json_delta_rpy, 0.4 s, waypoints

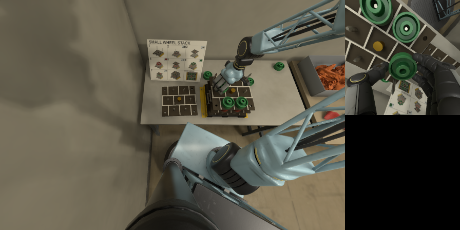R 502 131 229, 0 1 -100, -84 54 1, 69, tips 0 -46 176, 30 33 177, 0 46 178, -30 37 177. Base. Camera -12 228 868, 29 15 -95, 45 -89 0

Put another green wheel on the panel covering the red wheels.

{"arm": {"position": {"x": 0.0, "y": 0.0, "z": -25.0}, "grip": 0.36, "thumb": {"thumb_x": 0.0, "thumb_y": 22.3, "thumb_z": -4.8}, "index": {"index_x": 0.0, "index_y": -7.8, "index_z": -1.9}, "middle": {"middle_x": 0.0, "middle_y": -16.8, "middle_z": -2.1}, "ring": {"ring_x": 0.0, "ring_y": -12.6, "ring_z": -2.8}}, "base": {"forward": -0.3, "left": 0.0, "turn_left": 0.0}}
